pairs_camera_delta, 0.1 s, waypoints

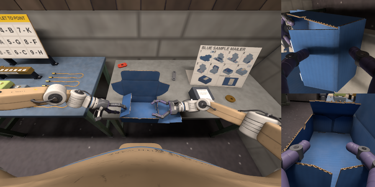R 81 96 589, -99 8 10, -1 -82 57, 58, tips 0 -38 146, 0 37 146. L -117 101 565, 75 33 57, -66 43 62, 64, tips 0 42 146, 0 -39 146. Base. Head 0 54. Camera 1412, 0 -58 -81

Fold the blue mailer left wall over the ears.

R: position x=+0 y=+4 z=+2 rotation rx=+0.0 ry=-0.3 rz=+0.1 grip=+1 thumb thumb_x=+0 thumb_y=-1 thumb_z=+1 index index_x=+0 index_y=-1 index_z=+1 | L: position x=+6 y=-3 z=+6 rotation rx=+0.0 ry=-3.8 rz=+3.5 grip=-41 thumb thumb_x=+0 thumb_y=-18 thumb_z=-3 index index_x=+0 index_y=+27 index_z=-6 | base forward=+0 left=+0 turn_left=+0.1 | head pan=-0.7 tilt=-0.3
